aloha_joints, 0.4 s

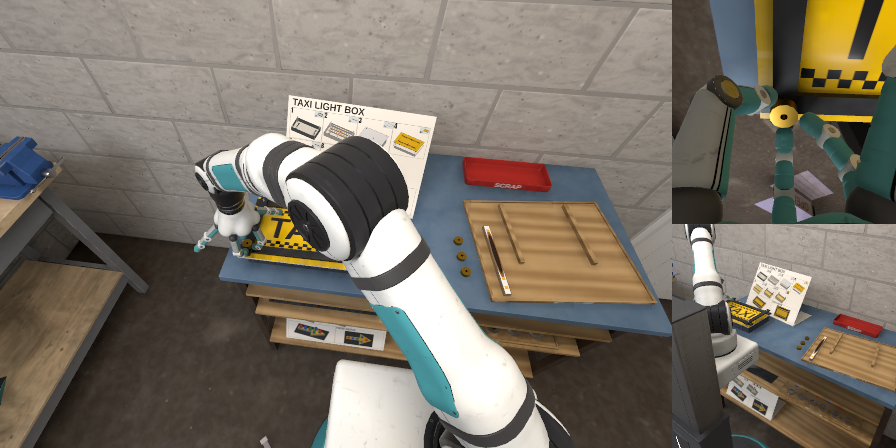R joints -52 45 82 0 54 -167, 448 493 88, 0 0 -100, -77 -63 0, 31, tips 0 -23 146, 113 -37 129, 14 19 146, -13 19 146, -113 -36 129. Torso joints 718. Base. Head 8 53. Camera 15 200 796, 59 8 -80, 14 -99 0
[-0.904, 0.779, 1.423, -0.004, 0.939, -2.921, 0.19, 0.000, -0.023, 0.146, 0.113, -0.037, 0.129, 0.014, 0.019, 0.146, -0.013, 0.019, 0.146, -0.113, -0.036, 0.129, 0.718, 0.000, 0.000, 0.000, 0.140, 0.926]

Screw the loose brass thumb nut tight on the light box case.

[-0.903, 0.781, 1.420, -0.004, 0.942, -2.902, 0.15, 0.000, -0.019, 0.146, 0.113, -0.037, 0.130, 0.011, 0.016, 0.146, -0.011, 0.016, 0.146, -0.112, -0.036, 0.130, 0.718, 0.000, 0.000, 0.000, 0.138, 0.926]
